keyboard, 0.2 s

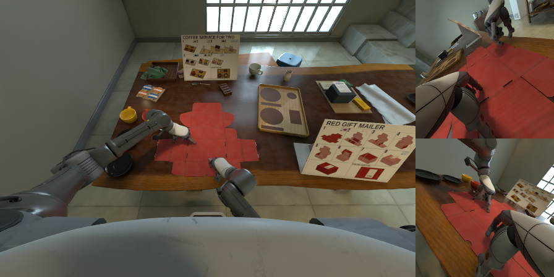R 26 722 263, -23 97 5, -39 -14 91, 26, tips 15 21 122, 17 80 123, 7 47 80, -11 44 71. L -138 743 446, 0 100 0, -100 0 1, 73, tips 9 9 133, 16 -113 134, 7 -47 80, -11 -44 72. Base. Head 0 57. Camera 757, 0 84 54, 100 0 0

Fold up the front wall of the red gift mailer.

R> f14 s2 L> z2 index 0 2 0
